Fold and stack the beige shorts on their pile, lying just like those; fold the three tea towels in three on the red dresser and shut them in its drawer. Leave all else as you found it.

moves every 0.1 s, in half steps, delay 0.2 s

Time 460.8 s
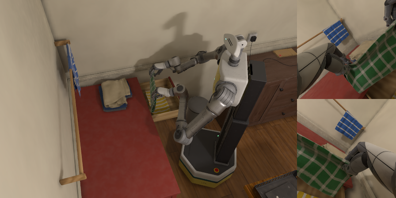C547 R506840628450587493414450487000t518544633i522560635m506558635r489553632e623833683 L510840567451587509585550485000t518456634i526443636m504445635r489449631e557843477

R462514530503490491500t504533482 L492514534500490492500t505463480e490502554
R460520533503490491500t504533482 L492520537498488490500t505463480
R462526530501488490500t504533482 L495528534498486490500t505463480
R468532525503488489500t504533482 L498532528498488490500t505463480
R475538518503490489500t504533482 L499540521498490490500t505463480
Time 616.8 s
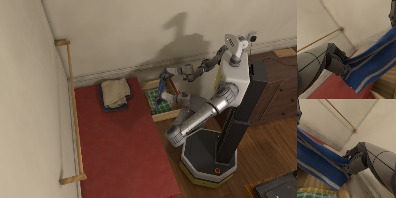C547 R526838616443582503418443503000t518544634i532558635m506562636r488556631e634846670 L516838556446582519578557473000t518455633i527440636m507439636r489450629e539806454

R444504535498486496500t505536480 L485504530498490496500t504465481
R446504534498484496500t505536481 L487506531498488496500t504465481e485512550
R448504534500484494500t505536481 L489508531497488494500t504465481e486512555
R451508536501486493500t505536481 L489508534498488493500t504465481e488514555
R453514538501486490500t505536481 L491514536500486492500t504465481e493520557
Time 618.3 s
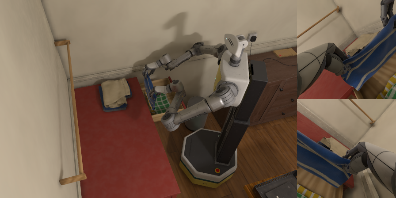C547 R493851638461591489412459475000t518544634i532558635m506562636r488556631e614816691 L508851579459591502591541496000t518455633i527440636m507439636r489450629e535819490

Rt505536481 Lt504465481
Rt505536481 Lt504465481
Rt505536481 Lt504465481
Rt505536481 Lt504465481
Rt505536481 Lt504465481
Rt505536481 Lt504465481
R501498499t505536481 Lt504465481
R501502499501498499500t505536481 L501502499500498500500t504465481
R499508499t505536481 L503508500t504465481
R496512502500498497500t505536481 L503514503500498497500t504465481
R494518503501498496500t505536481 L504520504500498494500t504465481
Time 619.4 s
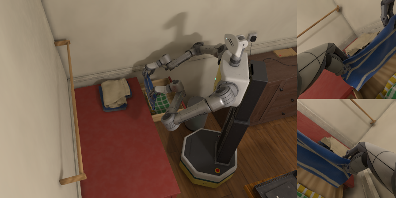C547 R494852639461592489412460475000t518544634i532558635m506562636r488556631e613815691 L508852580459591501591541497000t518455633i527440636m507439636r489450629e535819491

R493526504503496494500t505536481 L504526504501496493500t504465481
R494534503503496491500t505536481 L503534506501496493500t504465481
R494538503503496491500t505536481 L502540504500496492500t504465481e509512511
R496540502503496491500t505536481 L503542503500496492500t504465481e507512510
R499542501503496494500t505536481 L503544500500496494500t504465481e509514505
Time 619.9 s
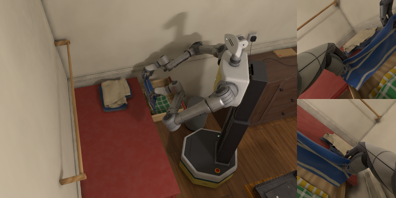C547 R492860640467594489411465472000t518544634i532558635m506561636r488556631e611814691 L509860581465594500594535499000t518455633i527440636m507439636r489450629e537823493

R500544500501498496500t505536481 L503544500500498494500t504465481
R503544500501500496500t505536481 L501544499500500494500t504465481
R506544500503500494500t505536481 L504544498500502494500t504465481
R508544500t505536481 L510544498501500496500t504465481
R513542501503500497500t505536481 L514542500501500496500t504465481e513514504
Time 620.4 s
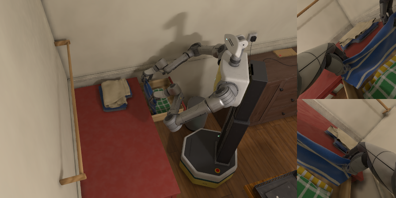C547 R492872640472595490410470469000t518544634i532558635m506561636r488556631e608816689 L509872582470595499595530501000t518455633i527440636m507439636r489450629e540827495

R521538504503500497500t505536481 L520540502t504465481e511512505
R524534507503500497500t505536481 L524536504500500497500t504465481
R530534506t505536481 L530532506500500497500t504465481
R534530508500500497500t505536481 L534530508501500496500t504465481
R536530509501500496500t505537481 L537530508t504465481
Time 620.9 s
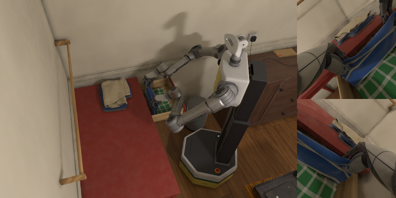C547 R496883642475596492409474469000t518544634i532558635m506561636r488556631e610820687 L513883584474596499596526501000t518455633i527440636m507439636r489450629e544832496

R536530509t505537481 L537530508500500497500t504465481
R536530509t505537481 L535532506t504465481e514516514
R534530508500500497500t505537480m499486493 L535532506500502497500t504465481
R534530508t505537480 L534530508t504465481
R533528509501500499500t505537480 L533528506t504465481
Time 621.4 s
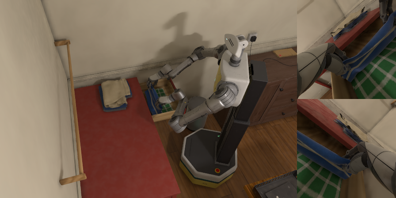C547 R506892645477597492408476469000t518544634i532558635m506562636r488556631e618824687 L523892586476597499597524501000t518455633i527440636m507439636r489450629e549837499

R531524508t505537480 L533526506501500499500t504465481
R530522506501500499500t505537480 L531522505t504465481
R526516505t505537480 L527516504t504465481
R523512505t505537480 L521512504t504465481
R516506504t505537480 L516508501t504465481
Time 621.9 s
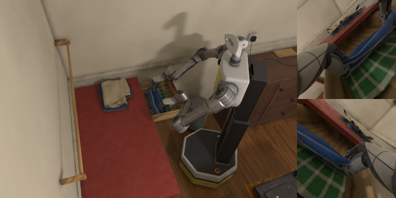C547 R514900647479597493408477468000t518544634i532558635m505561636r488556631e625827687 L531899589477597500597523501000t518455633i527440636m507439636r489450629e554842502

R510502501t505537480 L511502500t504465481
Rt505537480 L506500500t504465481e497496506
R501498499t505537480 Lt504465481
Rt505537480 Lt504465481
Rt505537480 Lt504465481
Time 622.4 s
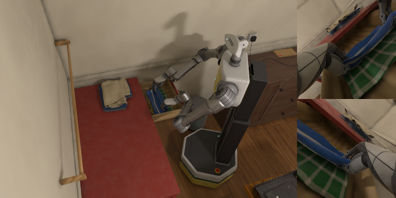C547 R517901648479597493408477468000t518544634i532558635m505561636r488556631e628828687 L534901590477597500597523501000t518455633i527440636m507439636r489450629e556843504

Rt505537480 Lt504465481
Rt505537480 Lt504465481
Rt505537480 Lt504465481
R503498500t504530485i490483492m501488495r500497498 L503498497499500499500t503472486i494519492m499511495r500498501
R506500500501500499500t501515494i492490496m501493497r500500499 L506500497500500497500t501487495i496510496m500506497r499494502
R507500501501500496500t499497500i494501499m501500499r500506500 L507500498500500497500t499504500i498499499m500499499r499490502
R509500503501500496500i497499500m500499500r500503500 L508500497501500496500t499504501i501502499m500501500
R510500501501500496500t499494500i497503499m500502499r500506500 L510500498500500494500t499508501i500498499m500497500r500492501
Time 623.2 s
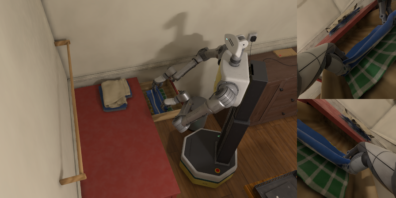C547 R517902648479598493408478468000t518544634i528560636m506560636r488556631e628828687 L535901590478598500598522501000t518455633i524439636m506439636r489447630e556843504

R513502501503500494500t499496501i498502500m500501500r500502500 L511502500500500494500t499507501i500499499m500498500r500496500
R513500501503500494500t499494500i499505499m500505499r500505500 L511502500500500494500t499508501i500495500m500495500r500494500
R513500501501500493500t500499500i500502500m500502500r500502500e487482510 L514500500501500493500t500501500i500498500m500499500r500498500
R513500501503500491500t500497500i501504500m500505500r500505500e487480510 L514500500501500493500t500502500i500496501m500496500r500496500
R514498503504500493500t500499500i501502501m500502501r500502500e490484510 L516500501501500493500t500499500i500499500m500499500r500499500
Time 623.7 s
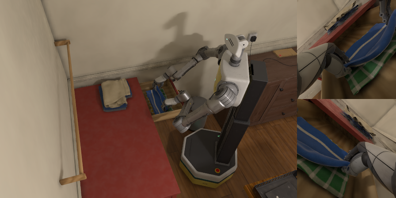C547 R520902649484598495407483468009t516537635i524563635m506562635r488563631e628825689 L537902590483599500599517501011t516464634i525437635m507437635r488436631e557844504

R517498502503500494500t499496500i501505500m500505500r500505500 L517500502500500492500t499504500i500496500m500495500r500496500
R520498502501500493500t500499500i500501500m500501500r500501500 L518498501498500493500t500501500i500499500m500499500r500499500
R518496504501500493500t499497500i500503500m500503500r500504500 L520496502500500494500t499504500i500496500m500496500r500496500
R518496504503500494500t500499500i500501500m500501500r500501500 L520498502501500493500t500501500i500499500m500499500r500499500
R520496502503500494500t499496500i500504500m500504500r500504500 L521498504500500494500t499504500i500496500m500496500r500496500
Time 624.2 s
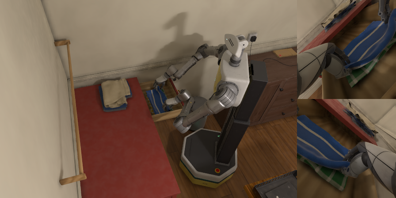C547 R524903650490599497406490468019t516533634i525568635m506568635r488569631e627821692 L541903591490599500599510501019t516467634i525432635m507432635r488432631e558845504

R523498502503500494500t499493500i500507500m500507500r500506500 L521498504500500494500t499506500i500494500m500494500r500494500
R521498504501500496500t498490500i500510500m500510500r500509500 L521498504t499509500i500491500m500491500r500491500e503500508
R520498502500500497500t499491500i500509500m500509500r500509500 L520498502500500497500t499509499i500491500m500491500r500491500
R517496502500500497500 L517498502
R516496504 L514498503500500497500
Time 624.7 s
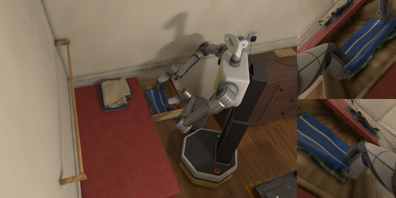C547 R529902652495600499405495468033t515526634i525575635m506575635r488575631e629818694 L547902592495600500600505501032t515473635i525425635m507425635r488425631e560846505

R513496504501500499500 L513496501t500501500
R510496501 L511496500
R507494498 L508494500
R504492498 L506492500
R504492498 L503492500
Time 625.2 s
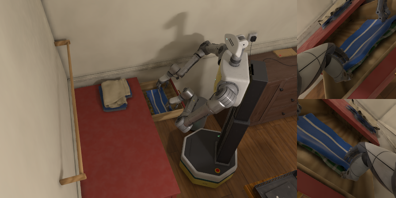C547 R533902653497600499405496468044t514521634i525581635m506581635r488581631e631816696 L551902593497600500600503501044t514479634i525419635m507419635r488419631e562847506

R501494499
hold
hold
hold
hold
R500492497 L500494497
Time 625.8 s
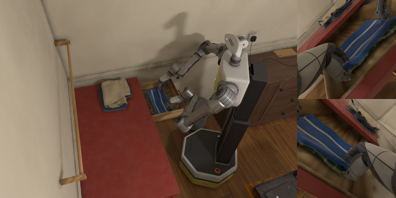C547 R533901653497600499405496468044t514521634i525581635m506581635r488581631e631816696 L551901593497600500600503501044t514479634i525419635m507419635r488419631e562847507

R500484497 L500486497501500501500
R497474497500500503500 L500476497500500503500
R497466494 L499468499500500506500
R498458496499500504500 L497458497500500506500e485488507
R501450496499500504500t500502500i500498500m500499500r500499500 L496448496499500507500e482486507
R507442493497502506500m500498500r500498500 L496438493499500510500e482486507
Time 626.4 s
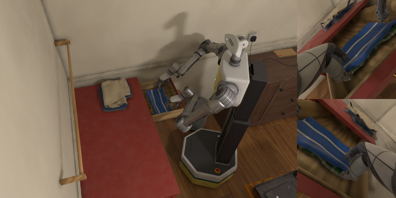C547 R533896653495600499405495468044t514521634i525581635m506581635r488581631e632814697 L551896593494600500600506501044t514479634i525419635m507419635r488419631e561847507

R514438486497504506500t501504500r500499500 L496434490500500511500t500501500i500499500m500499500r500499500e483486506
R524446484497504506500t500501500m500499500r500496500 L497438483500500511500
R529456481499504507500t501508499i500496500m500499500r500495500 L498444482500500511500i500498500m500499500r500498500e535528489
R539472479t500501500i500499500r500499500 L497452475500500511500t500501500m500499500e572554480
R553482479499500504500t501504500i500496500m500496500r500498500 L496462466499498510500t500502500m500499500e570548476
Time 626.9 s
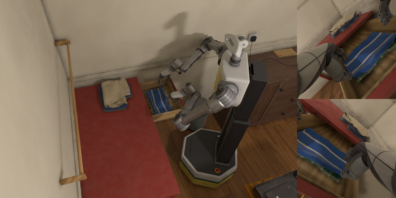C547 R535882651490599497405490470039t514524634i525579635m506579635r488580631e637808701 L549881591486599500599514501045t514480634i525419635m507418635r488418631e557843507

R563486480i500496500m500495500r500497500 L496468463499500510500m500499500e550532473
R568490482497500503500t501504500i500495500r500495500 L496474460499500510500i500499500m500499500r500499500e535522472
R570494482i500496500m500495500r500496500 L496478458499500510500m500499500e523514470
R572498480500500503500t500507498i499496499m500498499r500495500 L496478458500500508500t500501500i500498500m500498500r500498500e518508467
R570502479499500504500t502518494i499490497m500495498 L495480459500500508500m500499500e521510467
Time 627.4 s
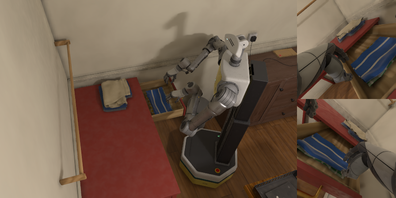C547 R549876646486599496405485471029t515529634i525573635m506574635r488574631e651808701 L547870583478597500597522501048t513482634i525417635m507417635r488417631e571853500

R569508480499500504500t500501500i500498500m500498500r500498500 L495482459500500508500t500502500m500499500e526512467
R569512480499500504500t499498502i501499501m500497501r500498500 L496484458500500508500m500499500e530512465
R566516480497500506500t499494504i501501502r500497500 L496486458500502508500i500499500r500499500e533512463
R563520480497500506500t500500501i500498500m500496500 L495488456500502508500m500499500e535512461
R558526483500500506500t500505499i499496499m500498500r500496500 L493488452500502508500t500501500i500498500m500499500r500498500e537510458
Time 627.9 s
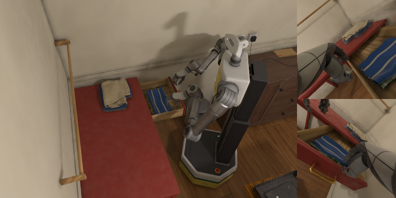C547 R567877641482598495406481472016t516536633i525567635m506570635r488569631e670808698 L546865572471596500596529501052t513483634i525415635m507415635r488415631e578856491

R551536485t502518494i498490497m500494498 L495488448500502508500t500502500m500498500e547510454
R545546485t500503500i500498500m500498500 L495490442500502508500e558508448
R535554487i501499501m500496500r500498500 L495492445500500508500t500502500i500498500m500498500r501498500e557506449
R524558490t499497501i501502501m500500501 L496494449500500508500e549502452
R511558494t501513495i499493497m500496498 L496496458499502507500e530496457
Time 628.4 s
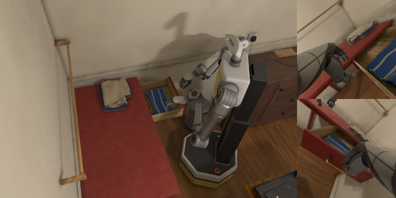C547 R581886637478597494407477472000t518546631i524560634m506564634r488564631e687814688 L544862559464593501593536498055t513485634i525414635m507413635r488413631e590859478

R504552496t500499501i500500501m500499501 L496496466500500506500t500501500m500499500r500499500e513492463
R501544496t500503500i500498500m500499500 L498498473500500506500e505492472
R501536496t499502499i500498499 L500498480
R501524499t499498501i500499500 L501498487
R501514499t499494502i500503501m500500501 L501498493
